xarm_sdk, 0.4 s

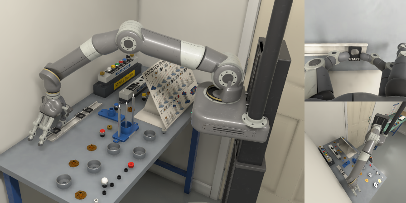R 773 53 897, 2 5 -100, 34 94 5, 26, tips 0 -27 158, 30 116 164, 0 22 160, -30 116 164. Base. Camera 139 1292 1903, 13 -84 -53, -98 -19 6
arm.set_servo_cartesian([772.5, 53.4, 897.3, 177.0, 0.4, 159.9])
arm.set_gripper_position(145)
arm.move_thumb(0.0, -27.0, 158.3)
arm.move_index(30.3, 115.9, 164.3)
arm.move_middle(0.0, 22.3, 160.2)
arm.move_ring(-30.3, 116.4, 164.0)
base.move(0.0, 0.0, 0.0)

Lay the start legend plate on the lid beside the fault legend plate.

arm.set_servo_cartesian([712.3, -18.1, 927.9, 177.1, 0.2, 131.9])
arm.set_gripper_position(61)
arm.move_thumb(0.0, -25.4, 157.4)
arm.move_index(30.3, 113.4, 166.3)
arm.move_middle(0.0, 18.6, 158.8)
arm.move_ring(-30.3, 111.0, 167.1)
base.move(-0.1, 0.0, 0.0)
